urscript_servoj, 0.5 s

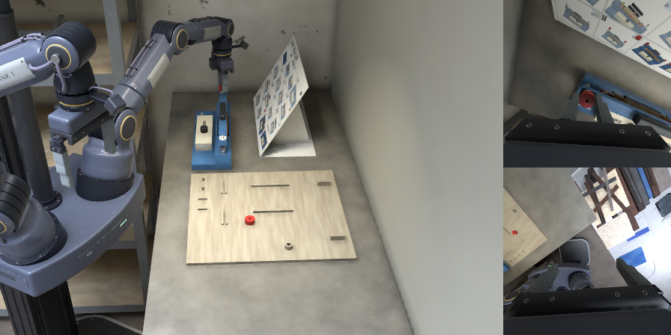R joints -19 8 3 64 -21 114 14, 380 -229 521, 0 0 -100, 0 -100 0, 110. L joints 90 46 2 37 -2 76 -40, 68 816 135, 0 0 -100, 75 -66 0, 29. Torso joints 595. Base. Camera 1055 -919 1138, -37 74 -56, 89 45 0
servoj([-0.3312, 0.1363, 0.0509, 1.1218, -0.3631, 1.9940, 0.2499]) # right
rq_move(0) # right
servoj([1.5727, 0.8045, 0.0424, 0.6526, -0.0381, 1.3336, -0.6915]) # left
rq_move(188) # left
set_torso([0.595])
set_base([0.000, 0.000, 0.0000])

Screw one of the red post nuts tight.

servoj([-0.3308, 0.1356, 0.0507, 1.1229, -0.3630, 1.9931, 0.2497]) # right
servoj([1.6275, 0.8071, 0.2009, 0.6545, -0.1693, 1.3402, -1.8060]) # left
rq_move(217) # left
set_base([0.000, 0.000, -0.0002])
